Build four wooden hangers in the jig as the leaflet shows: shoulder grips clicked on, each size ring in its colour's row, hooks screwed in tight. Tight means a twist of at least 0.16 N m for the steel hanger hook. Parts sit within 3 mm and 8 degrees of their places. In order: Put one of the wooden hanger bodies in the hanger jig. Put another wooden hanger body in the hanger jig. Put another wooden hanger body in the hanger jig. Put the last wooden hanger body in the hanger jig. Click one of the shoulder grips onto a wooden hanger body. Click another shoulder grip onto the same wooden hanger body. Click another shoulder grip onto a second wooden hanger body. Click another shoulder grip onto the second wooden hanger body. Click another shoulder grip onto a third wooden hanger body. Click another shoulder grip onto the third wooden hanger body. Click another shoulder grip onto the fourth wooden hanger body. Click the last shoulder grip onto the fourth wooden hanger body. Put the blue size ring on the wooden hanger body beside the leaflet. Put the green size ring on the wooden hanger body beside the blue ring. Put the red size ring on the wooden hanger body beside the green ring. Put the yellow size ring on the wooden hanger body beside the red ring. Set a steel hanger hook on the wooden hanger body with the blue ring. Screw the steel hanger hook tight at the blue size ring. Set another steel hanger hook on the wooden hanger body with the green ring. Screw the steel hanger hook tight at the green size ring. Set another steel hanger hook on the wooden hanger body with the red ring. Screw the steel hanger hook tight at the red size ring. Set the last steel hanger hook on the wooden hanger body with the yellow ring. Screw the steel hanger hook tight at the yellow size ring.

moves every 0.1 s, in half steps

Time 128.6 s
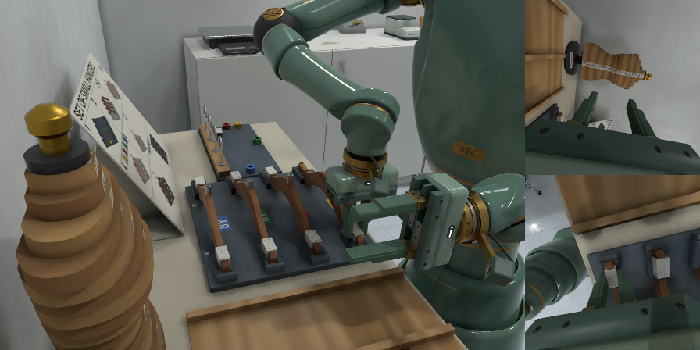C529 R538613398500600500404500474018e504538458 L523575345404500473500400501052e641568330

R500500500500500500512
hold
R501500502
R501500502
hold
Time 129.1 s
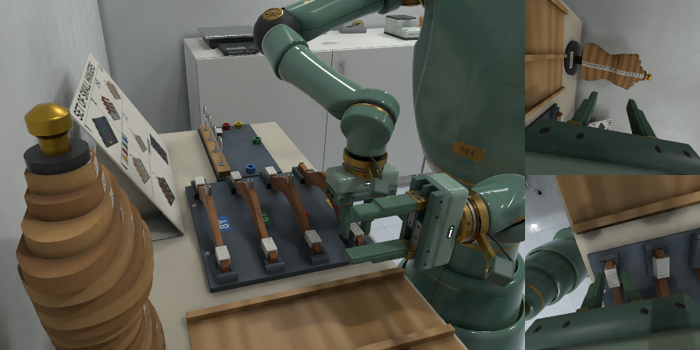C529 R538613398500600500404500474030e504538458 L523575345404500473500400501052e641568330

R500498500
R500496500
R501490502
R497478508
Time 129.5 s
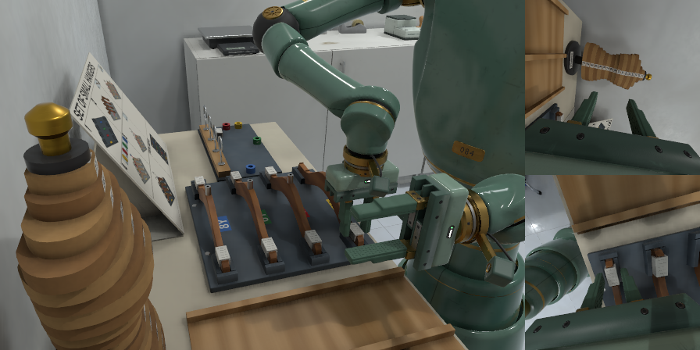C529 R538612398500600500404500474030e504538459 L523575345404500473500400501052e641568330

R488458521
R476442540
R462438566500500500500
R452444586
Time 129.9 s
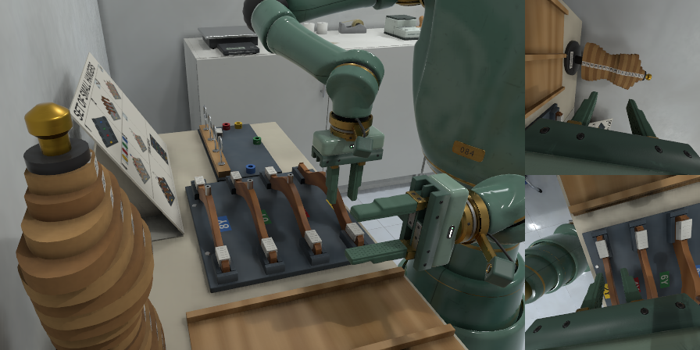C529 R531600409500600499404500474030e499529469 L523575345404500473500400501052e641568330

R447452595501502502500
R445464600
R443482606502502499500
R439494607
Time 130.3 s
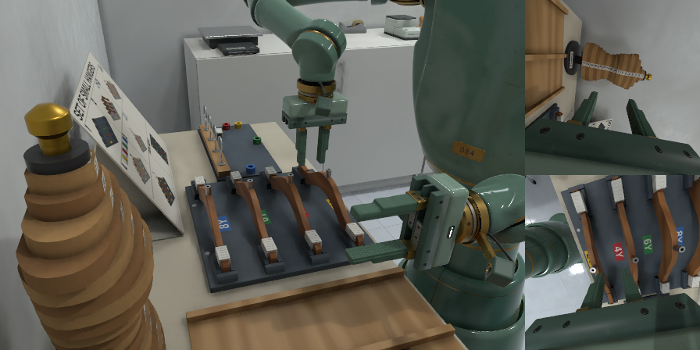C529 R519593431500600499403499475030e498523496 L523575345404500473500400501052e641568330

R440500609502502499500
R442502608
R441502606
R439502607501502502500
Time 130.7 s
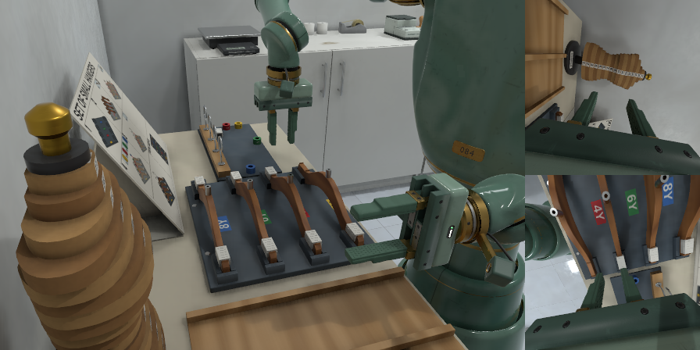C529 R506594455500600499403500476030e507520522 L523575345404500473500400501052e641568330

R438502610
R439502607502502499500
R439502607502502499500
R439500607
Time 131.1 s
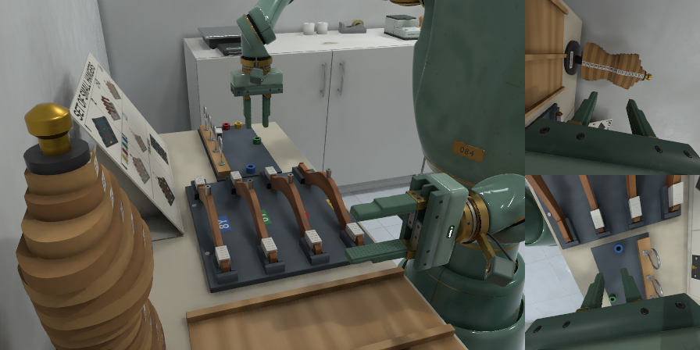C529 R492594479500600499403500477030e521517540 L523575345404500473500400501052e641568330

R439500607501502502500
R442502604
R441502606501502502500
R439500607e522498519
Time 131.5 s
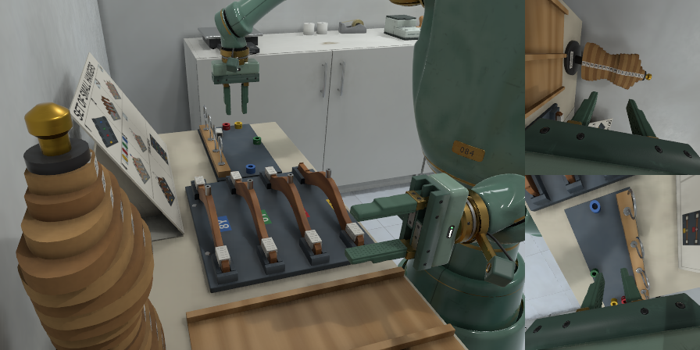C529 R479594503499600499402499479030e530514547 L523575345404500473500400501052e641568330

R439502607500502500500e511502510
R445514596e498504501
R456542576503502501500e485506487
R470562554503502501500e476510480
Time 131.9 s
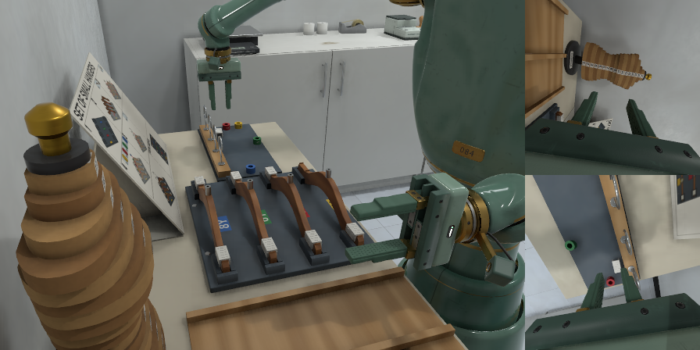C529 R468601522500600499402500480030e530515547 L523575345404500473500400501052e641569330

R482564528e477512480
R494554511
R498536501
R499520498
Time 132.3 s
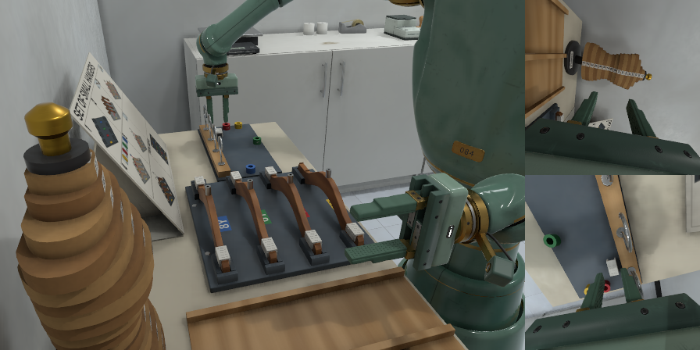C529 R466611525500600500402500480030e525517543 L523575345404500473500400501052e641569330

hold
R502502499
hold
hold
hold
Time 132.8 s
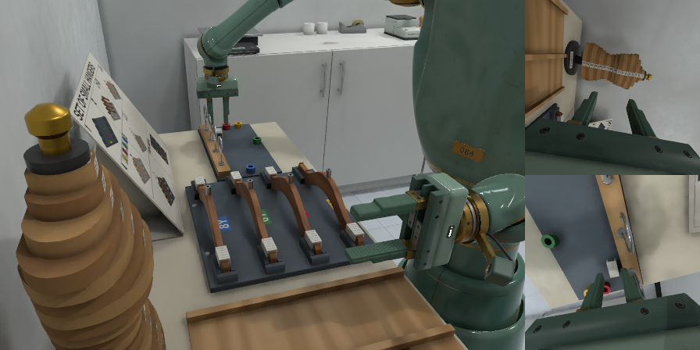C529 R467612525500600500402500480030e525517543 L523575345404500473500400501052e641569330

R499506498
R499514498501502502500
R499522498
R500526500
